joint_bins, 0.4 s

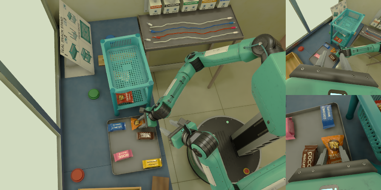R joints 40 25 -56 86 18 -71 -125, 702 -152 23, 56 -5 -83, -8 -100 0, 38. L joints 60 16 -29 106 -118 94 -6, 633 25 444, 39 -64 -66, -89 -46 -9, 45. Torso joints 763. Base. Camera 832 318 1433, -12 -42 -90, -98 22 3

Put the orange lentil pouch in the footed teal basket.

123 138 137 169 125 105 139 87 128 128 128 128 128 128 128 104 128 128 128 128
